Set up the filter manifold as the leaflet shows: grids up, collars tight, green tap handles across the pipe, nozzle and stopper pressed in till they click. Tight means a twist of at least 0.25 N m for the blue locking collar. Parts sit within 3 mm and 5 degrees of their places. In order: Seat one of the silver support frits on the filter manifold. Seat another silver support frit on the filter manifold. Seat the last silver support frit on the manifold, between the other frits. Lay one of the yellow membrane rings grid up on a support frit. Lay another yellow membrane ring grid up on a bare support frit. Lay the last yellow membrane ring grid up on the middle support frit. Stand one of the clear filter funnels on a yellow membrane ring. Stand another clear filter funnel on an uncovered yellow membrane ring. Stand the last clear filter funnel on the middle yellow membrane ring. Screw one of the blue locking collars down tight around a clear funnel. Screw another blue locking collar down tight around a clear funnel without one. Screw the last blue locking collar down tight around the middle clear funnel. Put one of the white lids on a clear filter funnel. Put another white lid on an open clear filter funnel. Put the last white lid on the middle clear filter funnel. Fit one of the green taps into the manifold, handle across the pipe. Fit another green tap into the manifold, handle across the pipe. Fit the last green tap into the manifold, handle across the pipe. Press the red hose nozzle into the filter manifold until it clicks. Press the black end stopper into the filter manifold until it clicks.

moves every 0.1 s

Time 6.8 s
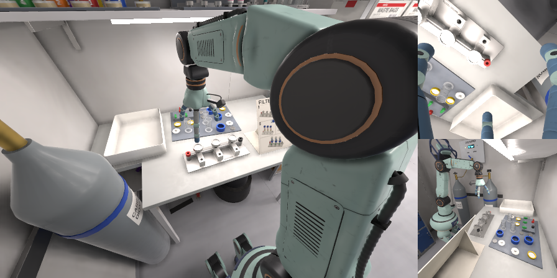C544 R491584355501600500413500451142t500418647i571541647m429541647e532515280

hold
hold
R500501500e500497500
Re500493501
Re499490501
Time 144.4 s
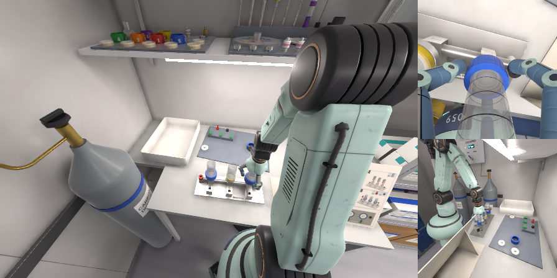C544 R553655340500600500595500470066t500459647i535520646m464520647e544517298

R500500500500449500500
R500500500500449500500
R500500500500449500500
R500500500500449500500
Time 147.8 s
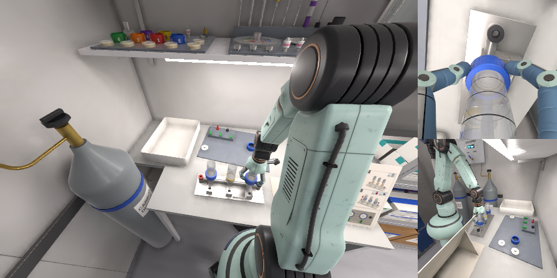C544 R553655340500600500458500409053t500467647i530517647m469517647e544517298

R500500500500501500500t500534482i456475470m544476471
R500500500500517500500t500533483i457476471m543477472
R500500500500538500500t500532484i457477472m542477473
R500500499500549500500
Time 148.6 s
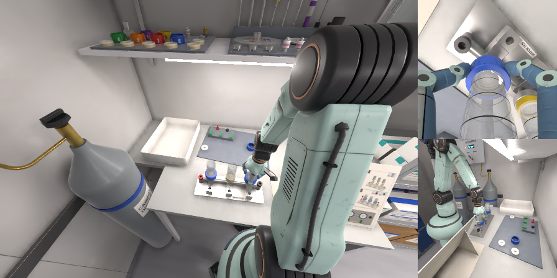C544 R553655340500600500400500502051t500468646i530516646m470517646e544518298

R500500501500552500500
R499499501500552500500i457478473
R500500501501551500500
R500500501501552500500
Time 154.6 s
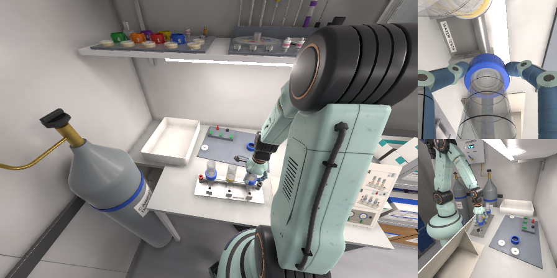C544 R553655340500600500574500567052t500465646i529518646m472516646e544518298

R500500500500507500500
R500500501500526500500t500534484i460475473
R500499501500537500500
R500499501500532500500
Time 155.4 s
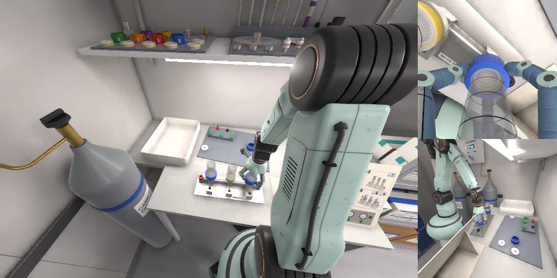C544 R553655340500600500600500504051t500466646i529517646m472517646e544518298

R500499501501520500500
R500499501500520500500
R500499501500520500500
R500499502500520500500
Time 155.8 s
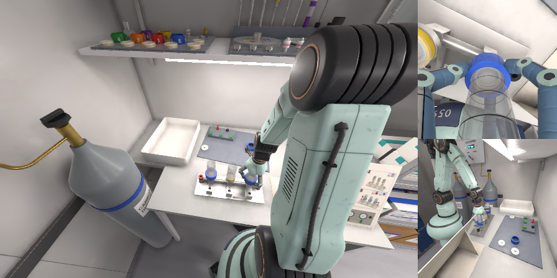C544 R553655340500600500597500475052t500466646i533514646m477520645e544518298

R500500500500500500500i456480473m534473475
Ri453483473m530471476
hold
Ri453481472m532472476
hold
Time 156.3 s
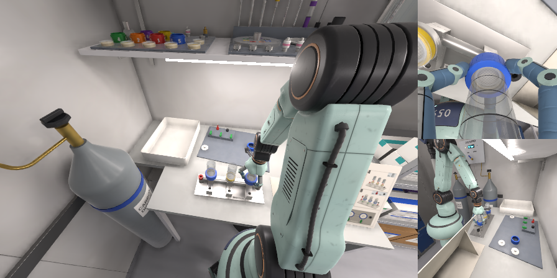C544 R553655339500600500598500479051t500466646i533515646m476519645e544517298

Rt500533485i455480473m533473476
Rt500517495i476490492m517486492
Rt500499500i500500501m500500501
Rt500498500i502501500m498501500
Rt500496500i503502500m497502500
Rt500492500i506505500m489504500
Rt500490500i506507500m486503500
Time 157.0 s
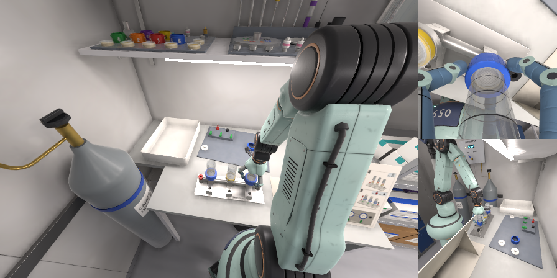C544 R553655339500600500598500478061t500461646i536517647m472522646e544518298

Rt500494500i503505500m489501500
R500500500t500499500i500502500m495500500
R500494500m499499500
R500485500i499500500
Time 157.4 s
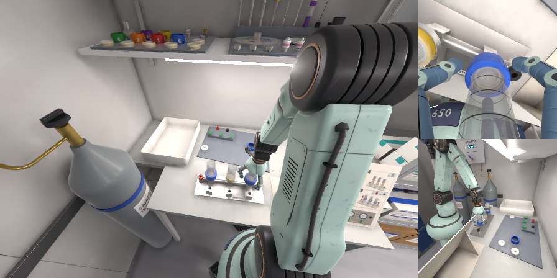C544 R553654339500600500598500478074t500455646i539522647m461523646e544517297

R500472500500496500500
R500460500500490500500
R500452501500483500500
R500449501499477500500
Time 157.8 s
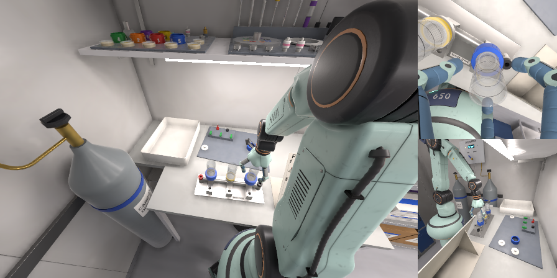C544 R553638340500600500600500493073t500456646i539522647m461522646e542512282

R502456507499472500500
R504465515500467500500
R507484526500464500500
R510503537499463499500
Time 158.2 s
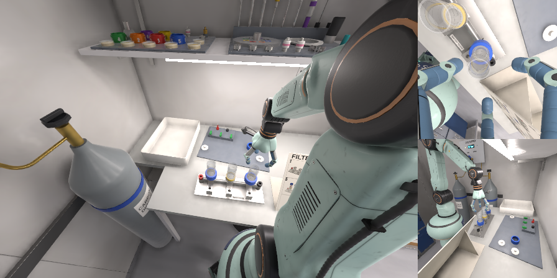C544 R555623346500600501592500540073t500456646i539522647m461522646e542511277

R512518544499461499500
R513525548500460500500
R514528548501460500500
R514529548501459500500
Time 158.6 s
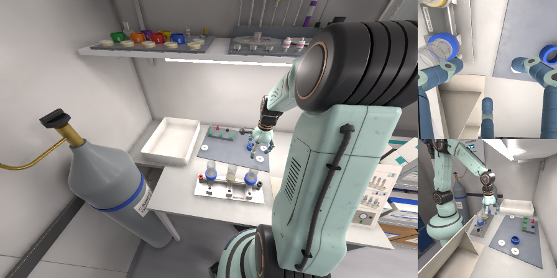C544 R560633366500600499553501585073t500456646i539522647m461522646e546518299

R514530550501459500500
R514530551501460500500
R514530550501461499500
R514529549502464499500
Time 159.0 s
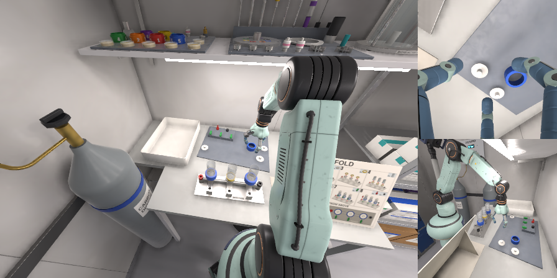C544 R566645387500600499495501600073t500456646i539522647m461522646e551532320

R514529547502467500500
R513529545501470500500
R510528538501475500500
R507526529501481500500
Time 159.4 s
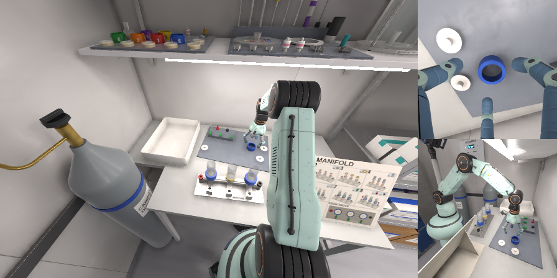C544 R572657406500600499452501588073t500456646i539522647m461522646e555549335

R505522519502488500500
R503518511
R501511504
R500505501
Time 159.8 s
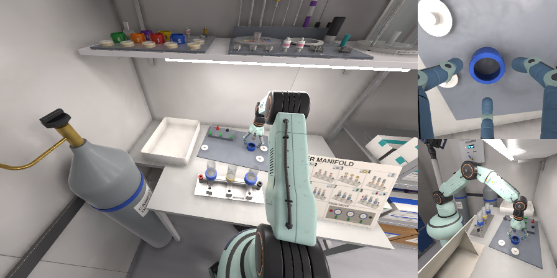C544 R573665412500600500443500582073t500456646i539522647m461522646e557557340

R500501500500500499500
hold
hold
R500503500500497500500
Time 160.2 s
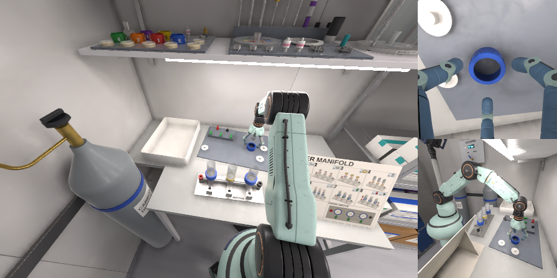C544 R573665412501600500443500582073t500456646i539522647m461522646e557557340

R500508500500491500500
R501512501500489500500
R501514501500491500500
R501513500500494500500
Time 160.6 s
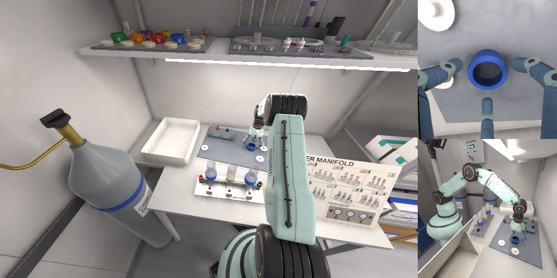C544 R573670412500600500433500574073t500456646i539522647m461522646e557560342

R500510500
R500505500
hold
hold
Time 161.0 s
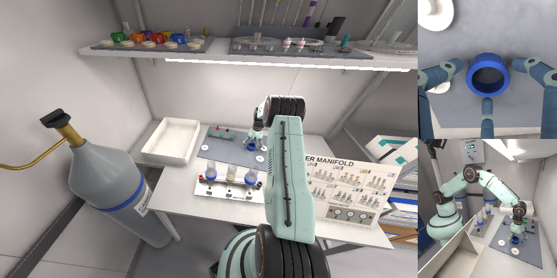C544 R574673412500600500431500572073t500456646i539522647m461522646e557562343

Ri499500500
Rt500512501i489494500m510494501
hold
Rt500512500i489494500m510494500
Rt500503498i495497498m505497498
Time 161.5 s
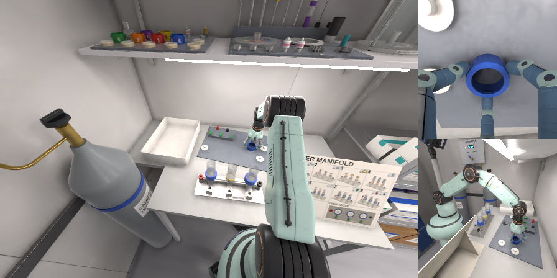C544 R574673412500600500431500572055t500465647i531518647m469518647e557562343

Rt500516494i478488491m521488491
Rt500528487i465479479m535480480
Rt500533484i460477474m540478475
hold
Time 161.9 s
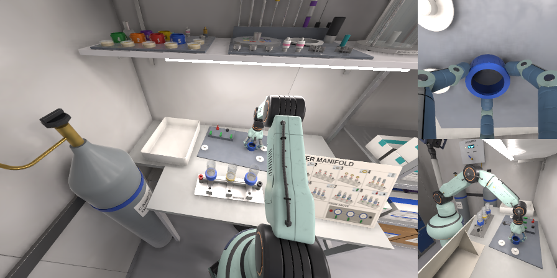C544 R574673412500600500431500572052t500467645i530517646m470517646e557562343

R498496498
R497490495
R493483489500495500500
R488478481500488500500
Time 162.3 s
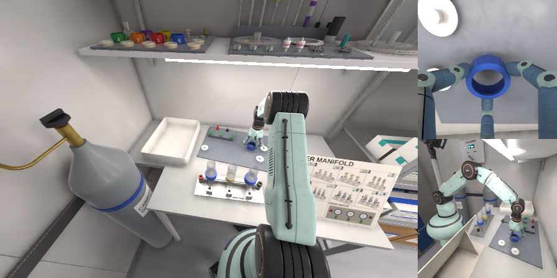C544 R571667409500600500427500568052t500468645i529517646m470517646e556557340

R482473474500480500500
R479471469499474500500
R477468465499468500500
R476468464499464500500
